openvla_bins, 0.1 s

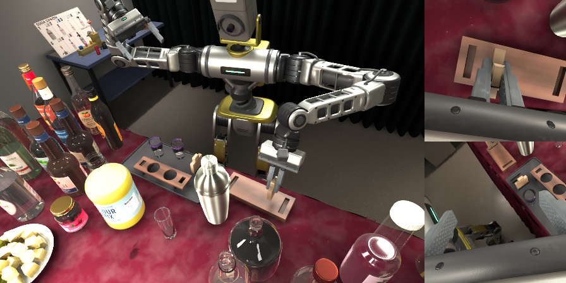R -218 -306 841, 64 77 -5, -75 61 -25, 110. L 173 127 730, -15 92 37, -84 -31 44, 11. Base. Camera 694, -9 -73 -68

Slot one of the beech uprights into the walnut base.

128 128 128 128 128 128 255 135 134 127 129 129 129 0 128 128 128
